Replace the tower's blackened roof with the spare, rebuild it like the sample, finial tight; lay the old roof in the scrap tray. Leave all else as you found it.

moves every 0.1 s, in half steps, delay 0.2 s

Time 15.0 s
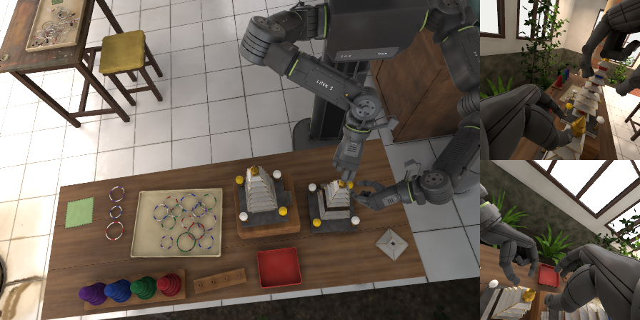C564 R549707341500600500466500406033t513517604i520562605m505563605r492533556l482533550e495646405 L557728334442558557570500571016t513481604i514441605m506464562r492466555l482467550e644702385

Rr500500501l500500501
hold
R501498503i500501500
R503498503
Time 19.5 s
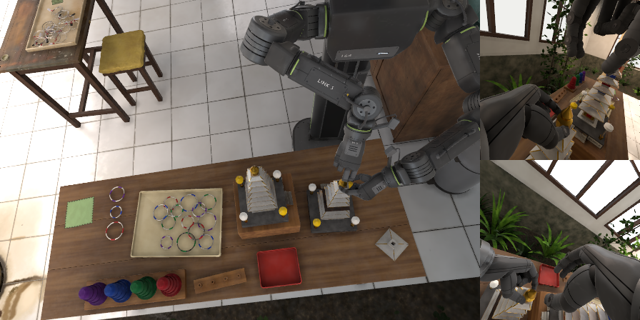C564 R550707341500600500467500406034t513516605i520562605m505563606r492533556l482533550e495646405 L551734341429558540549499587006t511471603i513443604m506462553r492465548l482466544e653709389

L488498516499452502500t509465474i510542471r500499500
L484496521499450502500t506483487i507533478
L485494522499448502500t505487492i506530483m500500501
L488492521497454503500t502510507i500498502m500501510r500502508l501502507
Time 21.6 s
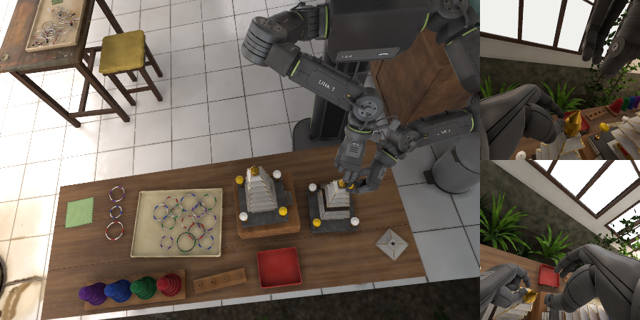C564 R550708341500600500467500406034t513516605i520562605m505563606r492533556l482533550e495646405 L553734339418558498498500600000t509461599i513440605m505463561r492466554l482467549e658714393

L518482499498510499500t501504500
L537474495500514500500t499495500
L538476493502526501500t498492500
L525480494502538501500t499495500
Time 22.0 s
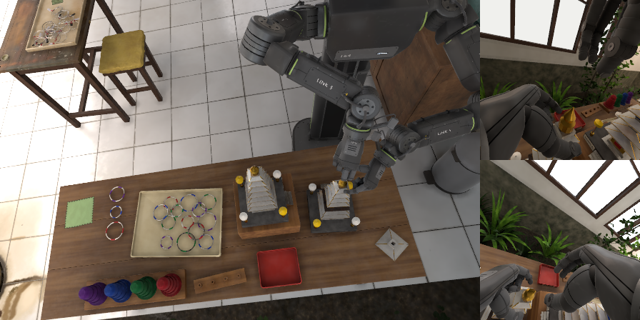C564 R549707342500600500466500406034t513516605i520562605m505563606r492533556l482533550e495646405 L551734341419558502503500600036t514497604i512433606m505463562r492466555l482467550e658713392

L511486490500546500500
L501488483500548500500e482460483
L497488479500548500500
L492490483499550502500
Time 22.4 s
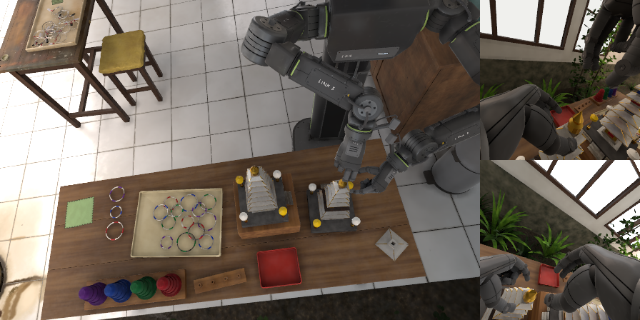C564 R550707341500600500467500406034t513516605i520562605m505563606r492533556l482533550e495646405 L557731340421558518521499598029t512489604i512433606m505463562r492466555l482467550e663702391

L491492487499552502500
L489492491498554504500
L490492489499552502500
L493492492499546502500
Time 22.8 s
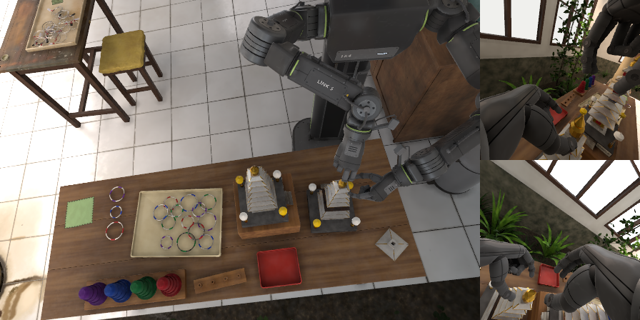C564 R549708341500600500467500406034t513516605i520562605m505563606r492533556l482533550e495646405 L556730337427559535543499590029t512489604i512433606m505463562r492466555l482467550e657705389

L495494496499530502500
L498496499499516502500
hold
hold
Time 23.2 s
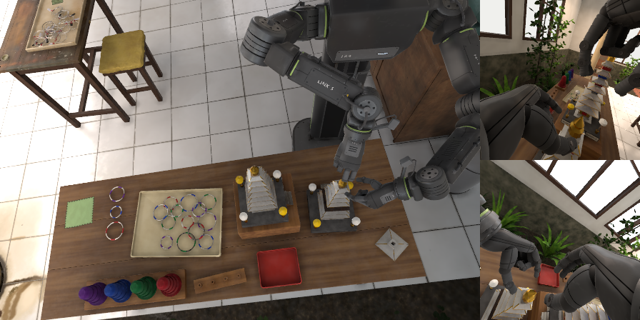C564 R550708341500600500467500406034t513516605i520562605m505563606r492533556l482533550e495646405 L555729335440558555567500574029t512489604i512433606m505463562r492466555l482467550e645708387

hold
L500498504
hold
L497502507
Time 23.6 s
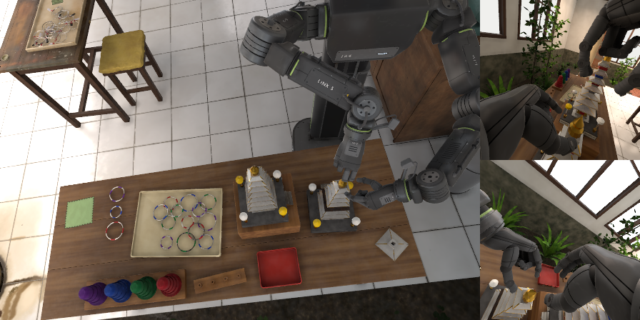C564 R550707341500600500467500406034t513516605i520562605m505563606r492533556l482533550e495646405 L555729335441557557569500572029t512489604i512433606m505463562r492466555l482467550e643708386

L488514516500498500500
L479524528
L474530532500496500500
L475526530t500497500i500504500
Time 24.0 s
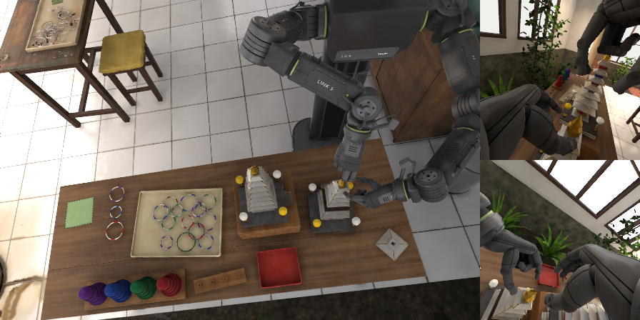C564 R550708341500600500467500406034t513516605i520562605m505563606r492533556l482533550e495646405 L554730336441558556569500572029t512489604i512433606m505463562r492466555l482467550e643708387

L481518522t500491500i500510500
L490510513500498500500t500489500i500512500
Lt500489500i501513500
Lt500490500i500504500
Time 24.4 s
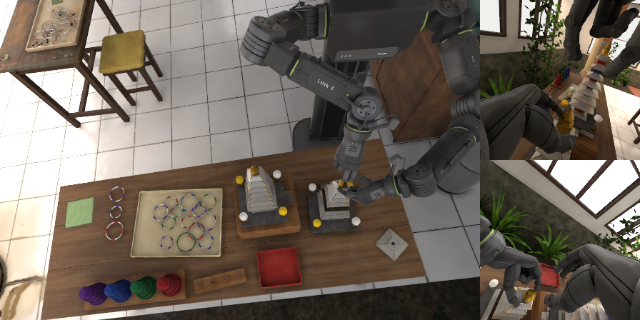C564 R550707341500600500467500406034t513516605i520562605m505563606r492533556l482533550e495646405 L551734340440558555568500573020t512484605i512439606m505463562r492466555l482467550e644711388

Lt501495498i502509497
Lt503479491i505527488m500500498r500500498l501500498
Lt505463479i509541474m500500497
Lt507458472i511545466r500500497
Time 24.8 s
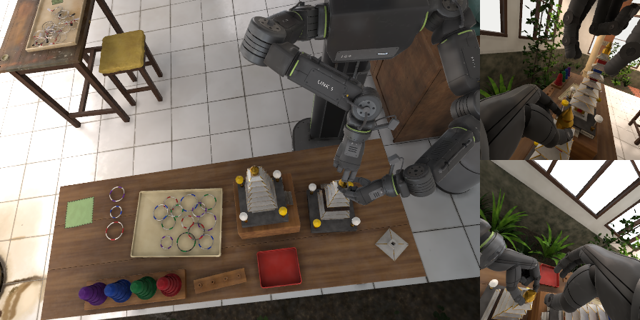C564 R550708341500600500467500406034t513516605i520562605m505563606r492533556l482533550e495646405 L550734340439557555567500574010t513476604i513443606m506463562r492466555l482467550e644712388

Li511544467m500500497l501500498
Lt507457471i512546465r500500498
Lt507459472m500500497r500500498l500500498
Lt506461474r500500498l500500498
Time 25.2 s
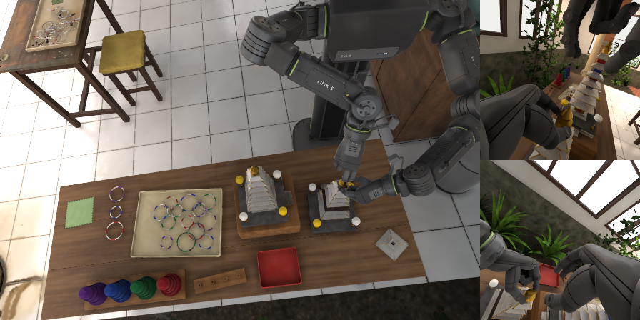C564 R550707341500600500467500406034t513516605i520562605m505563606r492533556l482533550e495646405 L550734341440558555567500574007t513473603i512443605m506463559r492466552l483467547e644712388

L500498500500494500500
L502496501500486500500m500500498r500500498l500499498
L503496503500478500500e530488503
L503498503500472500500
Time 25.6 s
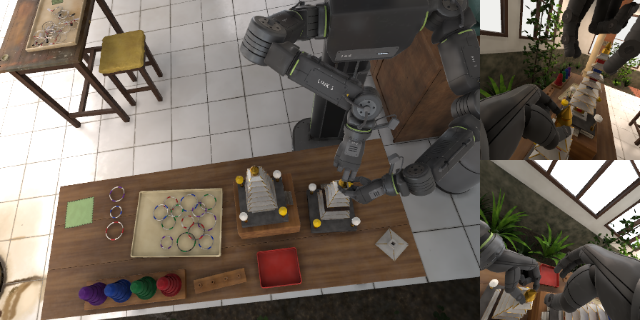C564 R550707341500600500467500406034t513516605i520562605m505563606r492533556l482533550e495646405 L550734341439557554566500575007t512472603i512443605m506463556r492466550l482467545e645712388

L503498503500466500500m500500498r500499498l500499499
L503498503500460500500
L503498503500456500500
L503500503500452500500
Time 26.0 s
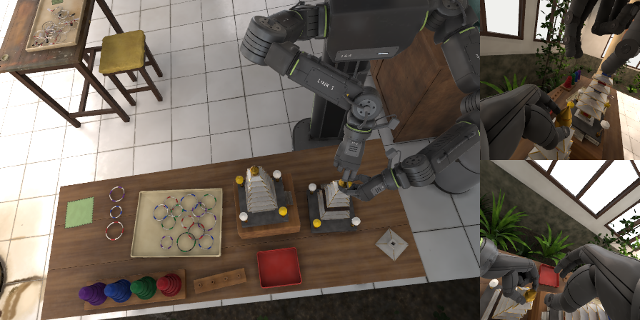C564 R550707341500600500467500406034t513516605i520562605m505563606r492533556l482533550e495646405 L550734341433557546557500582006t511472602i512442605m506463554r492466549l482466544e650710389

L502500505500452500500e527448499
L501500507499452502500t510461474i512549464m500499499r500499499
L501500507499450502500
L502498505499448502500t510463475
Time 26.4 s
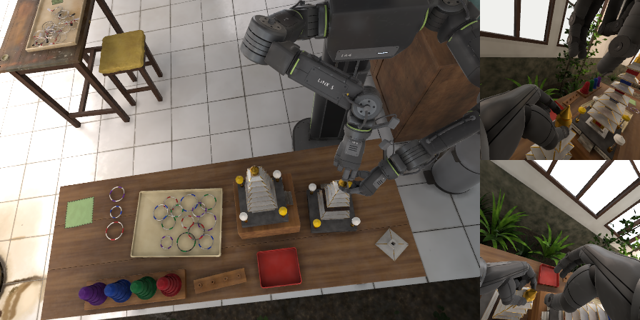C564 R550707341500600500467500406034t513516605i520562605m505563606r492533556l482533550e496646405 L550734342423558526532499595006t510471602i513441605m506463553r492465547l482465543e656700388

L501498503497444501500
L501498503497444501500
L500498504497444501500
L501498503499446502500e462548507
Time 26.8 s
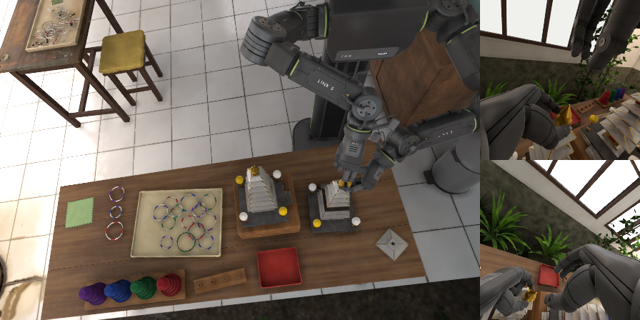C564 R550707341500600500467500406034t513516605i520562605m505563606r492533556l482533550e495646405 L550735342419558505505499600006t512471602i513441605m506462552r492465547l482465543e657710391

L501498503499446502500
L501496503499446502500
L501496503499454502500
L502496501499468502500
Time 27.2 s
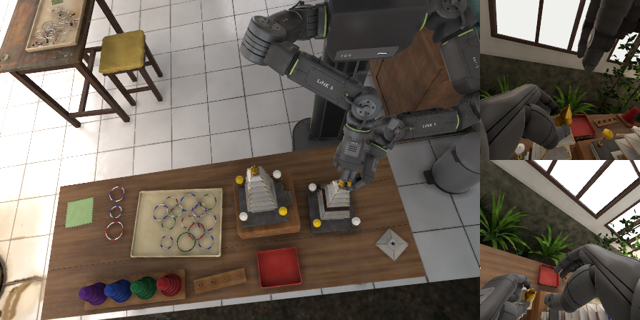C564 R549707341500600500467500406034t513516605i520562605m505563606r492533556l482533550e495646405 L550734342421558481476500597007t512471602i512441604m506462552r492465547l482465543e652719393

hold
hold
L505498498500498500500
hold
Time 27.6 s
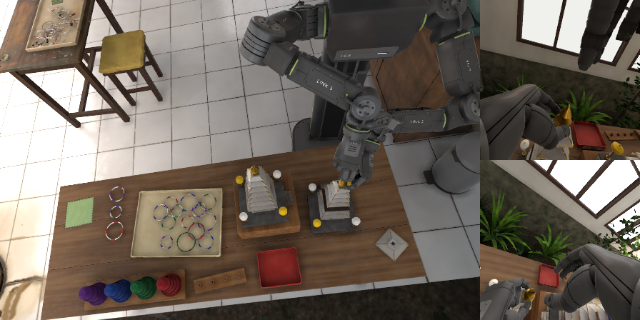C564 R549708341500600500467500406034t513516605i520562605m505563606r492533556l482533550e496646405 L549734342425557468460500592007t512471602i512441604m506462552r492465547l482465543e646723393

Lt506470483i509542477
L505498498500502500500t502489496i502516496
R504502502500502500500 L505498498500506500500t500501500i500499500
R503512503500514500500e520494496 L504498500500508500500i500497500
R501526503500526500500e538488493 L504498502500508500500t500499499i500496500
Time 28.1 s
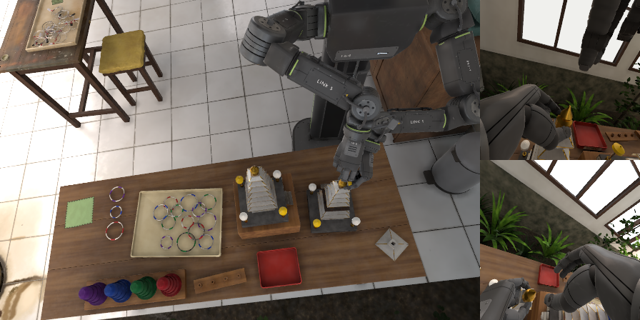C564 R549708341500600500467500406034t513516605i520562605m505563606r492533556l482533550e496646405 L550734342425557468460500592008t512473603i512443605m506462552r492465547l482465543e646723393

R501536503500538500500e550490488 L503498499500508500500t500499499i500497500e512488497
R502542501500544500500e553498480 L506496501500508500500t500505500i500494500m500500502r500500501l500500501
R502544501500546500500e556500479 L527482508500508500500t501515501i500490500m500501505r500502503l500501503
R501544503500544500500e561498482 L551468514499508497500t501517501i500493500r500501505
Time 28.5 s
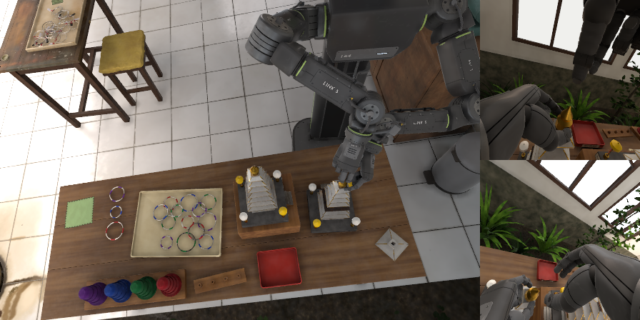C564 R549712341500600500454500411034t513516605i520562605m505563606r492533556l482533550e500644404 L550734342423557472465500594013t512476603i512438605m506462552r492465547l482465543e648722393

R500544504499544502500 L581470515502514490500t500510501i500497500m500500505r500501503l501501504
R500544504499544502500 L604482508504522482500t500502501i500502501m500500505r500500502
R501544503499546502500 L620500498505528476500r500499503l500501503
R502544501500546500500 L627514488506532472500m500500503r500500503l500501502e611432540
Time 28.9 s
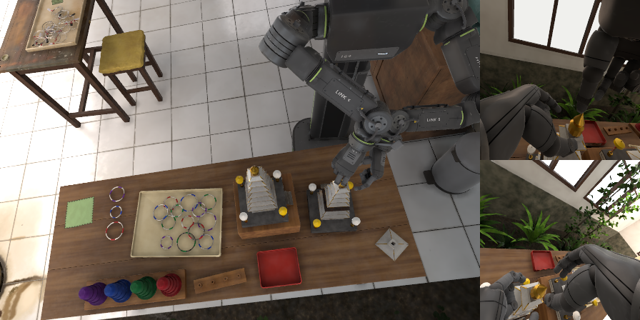C564 R549719341500600500433500426034t513516605i520562605m505563606r492533556l482533550e508644401 L558731343423560476470500595032t512491604i512431605m506463558r492466551l482467547e655718393

R500546500500546500500 L625522483506534472500
R499544502500544500500 L618522484506532472500r500500502l500500501
R498544504500544500500e543530478 L597516490505524480500r500500501
R498540504498540499500t500503500i500497500m500497500e545524483 L571510493502516486500
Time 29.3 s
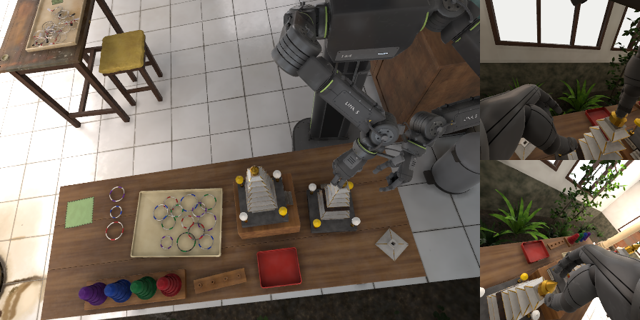C564 R550726341500600500418500443034t513516605i520562605m505563606r492533556l482533550e515648397 L576733342429570489485501599029t512489605i512433606m506463562r492466554l482468549e673709399

R498528504498528499500t500506500i500495500m500494500e534516489 L543504498
R497518503500516500500i500495500e521512492
Rt500505500i500495500m500494500
Rt499500500i500499500m500498500
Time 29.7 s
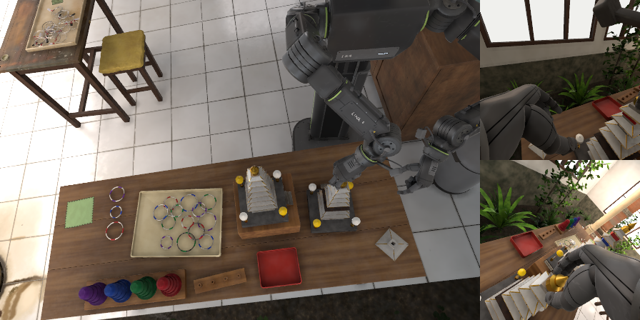C564 R550733341500600500407500463027t513520605i520559605m505559606r492533556l482533550e521652394 L590736340435576498496500600029t512489605i512433606m506463562r492466555l482467550e682703404

Rt500504499i500498499m500497499r500501499l500500499 L497500503
Rt501508498i499496499m500496498r500500498l500500498
Rt501506498i500498499m500497498r500500497
Rt500506498i500497499l501500498
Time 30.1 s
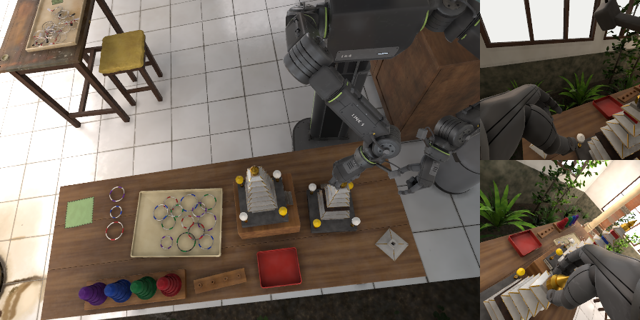C564 R549733341500600500406500465022t513522604i520556605m505556606r492534555l482533550e522652394 L591736340436577498497500600029t512489605i512433606m506463562r492466555l482467550e682703405

R499498502498476499500m500496498r500500498l501501498
R499498502500432500500t500507498i499495499m500495498r500500498
R499498502500390500500m500495499r500500498l500500498e415486518
R498498504500362500500t501508499r500500498l500500498e373508518
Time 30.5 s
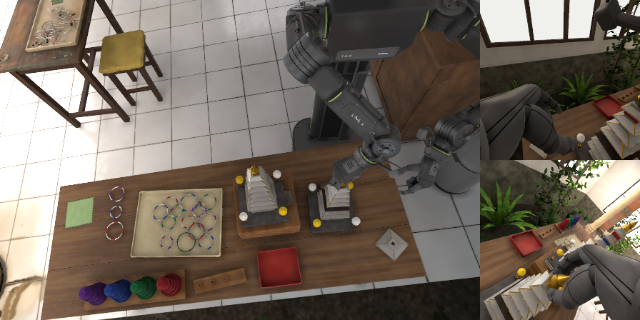C564 R550734341500600500407500463019t513524604i520555605m505556605r492533552l482533547e522652394 L591736340436577498497500600029t512489605i512433606m506463562r492466555l482467550e682703405

R500498504501354498500t501509498m500494498r500500498e338548518
R500498504499352497500t501511497r500500498l500500498e333570522
R499498502499352497500i499495499r500501498
R498498504498352499500l500501499e378564536
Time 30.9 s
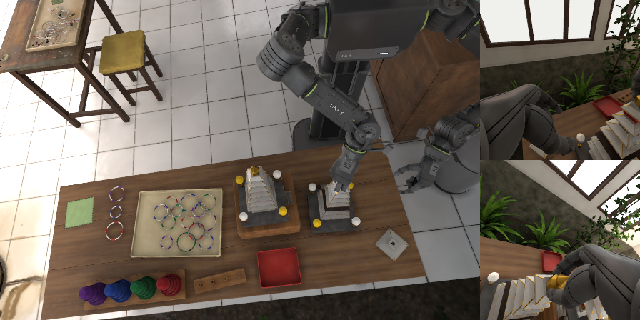C564 R550733341500600501459501409018t512524604i520555605m505556605r492533550l482534545e505652397 L590736340436577498497500600029t512489605i512433606m506463562r492466555l482467550e682703405

R500498504498354499500l500501499
R499498502498362499500
R500498500497370497500r499501499l500501499e450578508
R500498500499372497500
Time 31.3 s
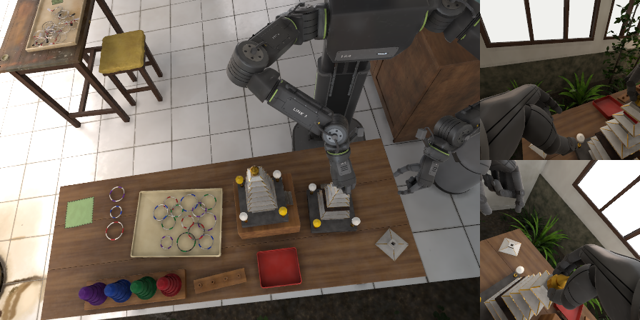C564 R549733341499600502538502408018t513524604i519555605m505556605r492534548l482535543e484662402 L590736340436577498497500600029t512489605i512433606m506463562r492466555l482467550e682703405

R500498500499368497500
R500498500499360497500
R502498501500356496500e554570454
R503498503501370494500
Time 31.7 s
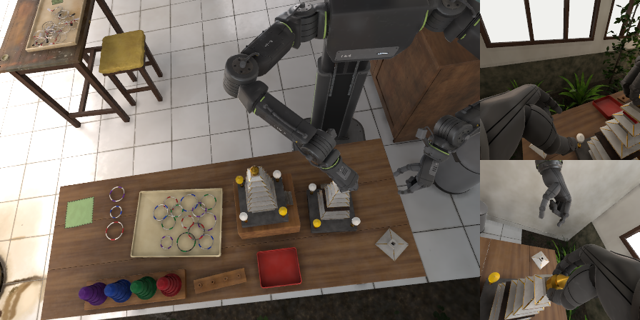C564 R549733341498600501589502455018t514524604i519555605m505555605r491535547l482535543e478675403 L590736340436577498497500600029t512489605i512433606m506463562r492466555l482467550e682703405

R503498503500388496500e576526454
R503498503501406498500e581502458
R503498503500420500500t498507498i500497499m500497499r500501500e586466462
R503498503499444502500t500502500i500499500m500499500r500501500e572452472
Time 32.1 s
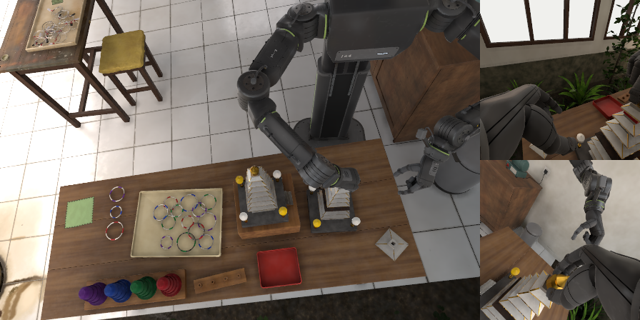C564 R549733341500600500598500522018t514524604i519555605m505555605r491535547l482535543e486684396 L590736340436577498497500600029t512489605i512433606m506463562r492466555l482467550e682703405

R501496503499482502500t500499500i500501500m500501500r500499500
R501498503501542503500t500499500i500502500m500502500r500499500
R498498504501594503500t499499500i500503500m500503500
R498498504501630503500t499499500i500503500m500503500
